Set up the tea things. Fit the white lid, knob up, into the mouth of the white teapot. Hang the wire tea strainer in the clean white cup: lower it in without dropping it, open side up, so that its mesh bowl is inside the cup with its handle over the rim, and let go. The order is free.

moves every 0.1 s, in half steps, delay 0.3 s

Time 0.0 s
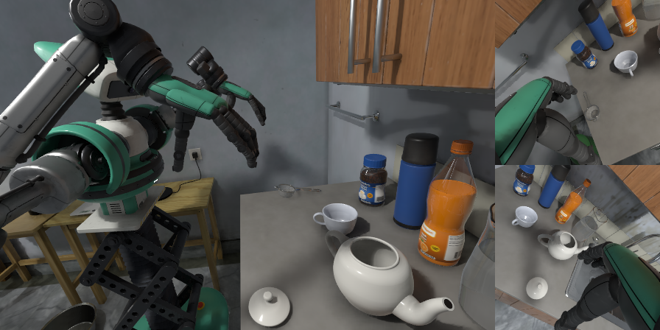C520 R482528339501600499600499503096t515488623i521606624m504606625r487607622l472604602e402535306 L492533433500600499400500496096t515512623i521394624m504394625r487393622l472396602e454509513

hold
R504514499500504500500t500506501i500494501m500494500r500494500l500496502 L496504516
R512538499500508500500t500511501i500489501m500488500r500488500l500491504 L488510542
R520566499500512500500t500511501i500488501m500488500r500488500 L481516569
R525584500500516500500t500512500i500488500m500488500r500488500 L477518588
R527594499500518500500t500512500i500489500m500488500r500488500l501495503 L474520600
R529598499500520500500t500512500i500489500m500488500r500488500l501490503 L473522602
R530598496500520500500t500512500i500489500m500488500r500488500l501485503 L472524600
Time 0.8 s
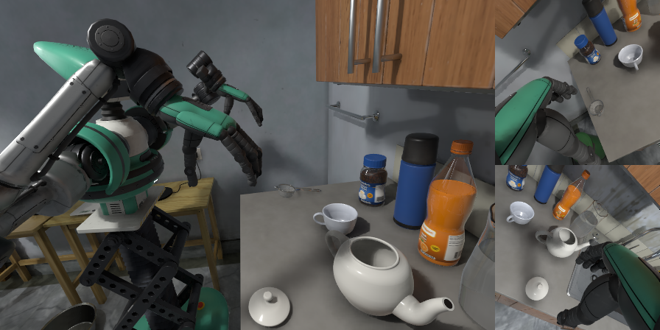C520 R485537338501600500600499497079t515499624i521593626m504594625r488594622l472596606e402540306 L490535442500600499400500496096t515512623i521394624m504394625r487393622l472396602e452511520

R530598496500520500500t500511500i500489500m500488500r500488500l500485501 L472522600
R528598497500520500500t500509500i500495500m500495500r500495500l500489500 L474522600
R526598497500522500500t500502500i500495500m500495500r500496500l500497500 L472522600
R524598498500520500500t500502500l500498500 L472522600
R520598497500514500500t500502500i500497500m500498500 L472522600
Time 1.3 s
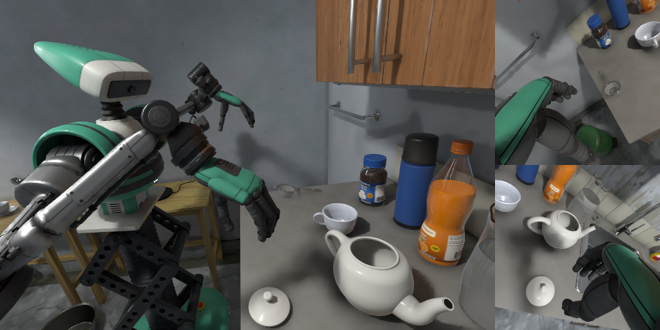C520 R492562337500600500598500480043t515518624i521575626m504575625r488575622l473578609e401553308 L483541468500600499400500496096t515512623i521394624m504394625r487393622l472396602e438519543

R514592498t501511498i500493499m500497499 L474522600
R506578499t500502500i500499500m500499500 L474524600
R502552500t500499500i500502500m500501500 L476520591
Rm500501500 L479518578
R500504500m500501500 L484510552
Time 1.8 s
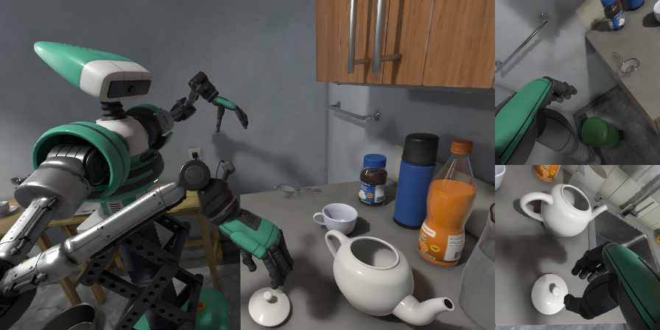C520 R498586337500600500595501469030t516525624i521569625m504571625r488573622l473575609e399558309 L476547493500600499400500496096t515512623i521394624m504394625r487393622l472396602e412529559

L494504524
hold
L502500500
hold
R500504500t500502500i500497500m500497500r500497500l500497500
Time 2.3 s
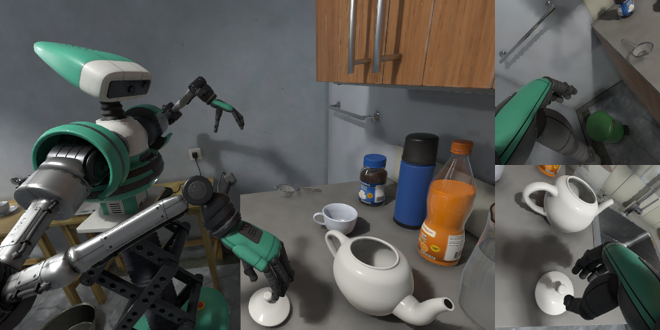C520 R497590337500600500595500469035t515522624i521572625m504572625r488573622l473575609e398560310 L472550507500600499400500496096t515512623i521394624m504394625r487393622l472396602e391533563

R499520502t500505500m500499500 L500500500500502500500
R499538502t500502500m500498500l500498500
R500546502t500505499i500497499m500499500
R502544501t500499500i500500499
R500534502i500501500
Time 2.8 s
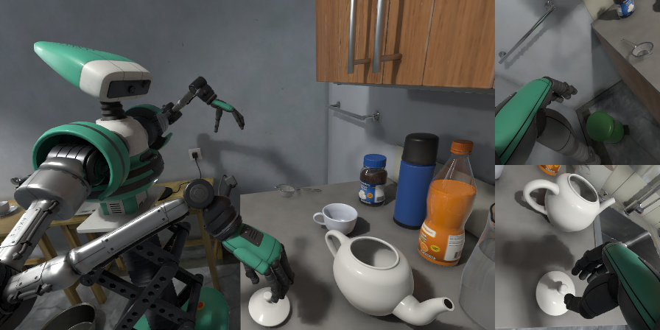C520 R498593337500600500595500469030t515525624i521570625m504570625r488570622l473572609e398561310 L472550507500600500400500497096t515512623i521394624m504394625r487393622l472396602e391533563

R499524502
R498512500 L498498500
hold
hold
Rt500502500i500497500m500497500r500496500l500497500
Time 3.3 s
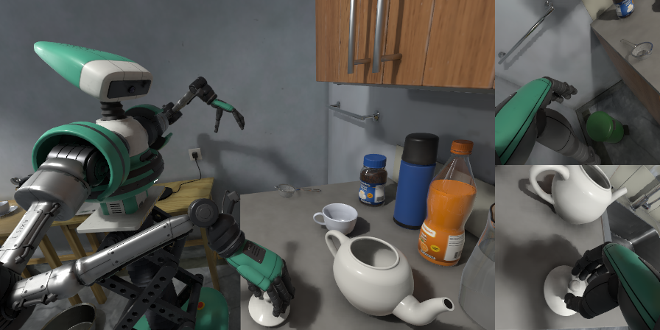C520 R498602337500600500595500469030t515525624i521570625m504569625r488570622l473572609e396563310 L472550507500600500400500497096t515512623i521394624m504394625r487393622l472396602e391533563

Rt500504500i500496500m500495500r500495500l500495500
Ri500495500r500495500l500495500 L500500500
Rt500504500i500495500m500495500r500495500l500495500
Rt500503500i500495500m500495500r500495500l500495500
Rt500503500i500495500m500495500r500495500l500495500
Rt500503500i500495500m500495500r500495500l500494500
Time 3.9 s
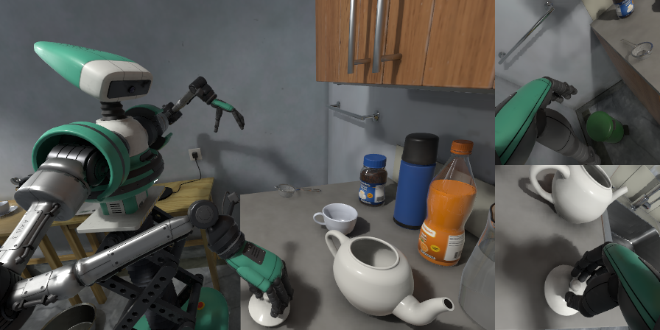C520 R498602337500600500595500469023t515528624i521566625m504565625r488565622l472568609e396563311 L472550507500600500400500497096t515512623i521394624m504394625r487393622l472396602e391533563

Rt500499500i500497500m500495500r500495500l500494500
Rt500504499i500498499m500499499
Rt501512497i500495498m500499499
Rt501519494i499492497m500498498
Rm500496498
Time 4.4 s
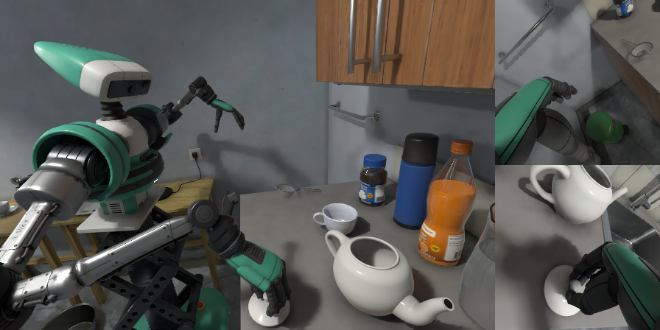C520 R498602337500600500595500469015t515530625i521560626m504559626r488558622l472559609e396563311 L472550507500600500400500497096t515512623i521394624m504394625r487393622l472396602e391533563

Rt502517495i499490497m500494498r500498500l500499500
Rt501510497i500492498m501495498
hold
hold
R502480500m500495498
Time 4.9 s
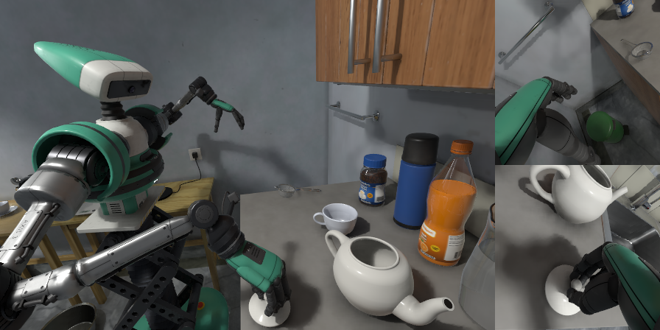C520 R498602337500600500595500469012t515533624i521560625m504560625r488555622l472557609e396563311 L472550507500600500400500497096t515512623i521394624m504394625r487393622l472396602e391533563

R506458500
R519434501t501513496i499492497
R532426504
R540426504t502514496i499491497e547420484
R537436499t502516495m501494498e542446493
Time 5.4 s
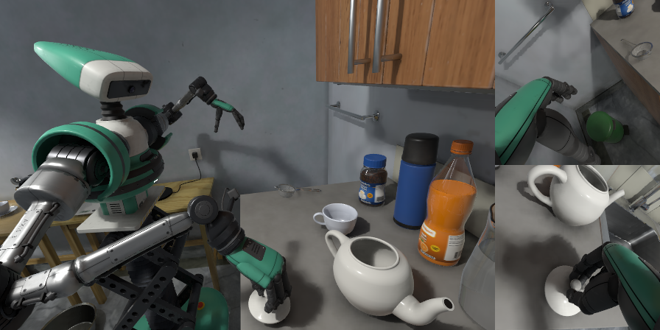C520 R498598337500600500595500469012t515532624i521560626m504560625r488554622l472556609e397562310 L472550507500600500400500497096t515512623i521394624m504394625r487393622l472396602e391533563

R534444497t502517495i499490497e543498507
R544438501
R557428504i499489496m500493497
R572430506
R581442508
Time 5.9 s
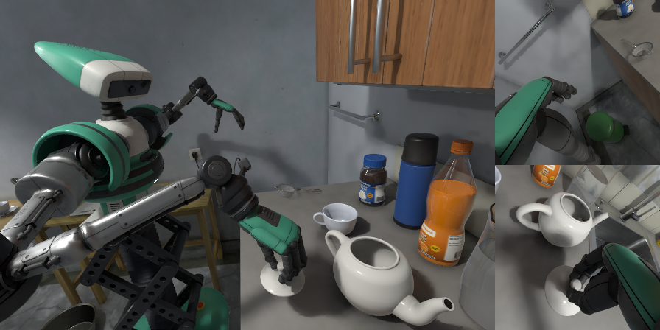C520 R507582338500600500595500468012t515533624i521560626m504560626r488554622l472556609e408550308 L472550507500600500400500497096t515512623i521394624m504394625r487393622l472396602e391533563

R578464507498500499500
R569482505
R544496503
R519500501
hold
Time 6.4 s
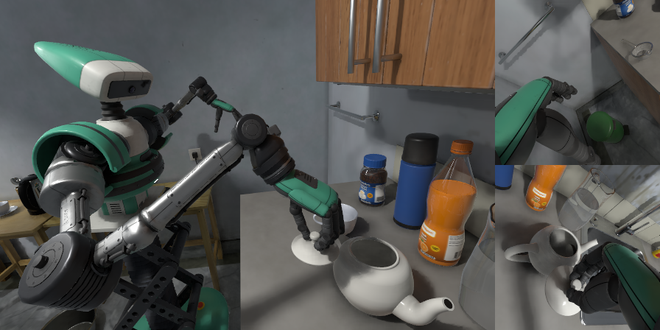C520 R524568339499600501595501469011t515533624i521560626m504560625r488554622l472556609e430558319 L472550507500600500400500497096t515512623i521394624m504394625r487393622l472396602e391533563

hold
hold
R523500500
R548502500
R573504502
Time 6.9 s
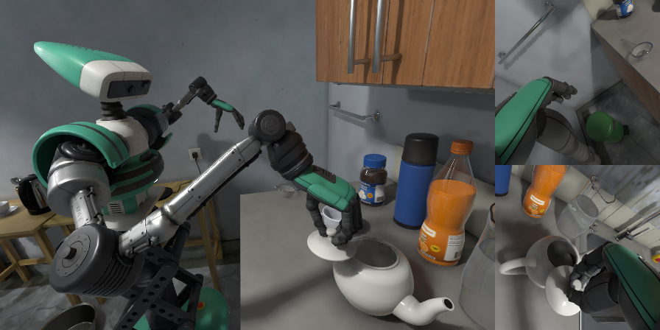C520 R529568339500600500595500469011t515533624i521560626m504560625r488554622l472556609e435558322 L472550507500600500400500497096t515512623i521394624m504394625r487393622l472396602e391533563

R582506504
R576512505
R559518503
R533522500e514492515
R512522499
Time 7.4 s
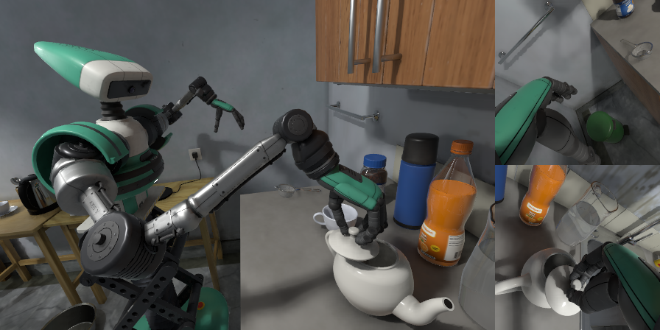C520 R542569340499600500595501468011t515533624i521560626m504560625r488554622l472556609e444557329 L472550507500600500400500497096t515512623i521394624m504394625r487393622l472396602e391533563

R501522498
R500522500
R500512500
Rt501512496i500492497m501495498
Rt500504499i500498500m500498500
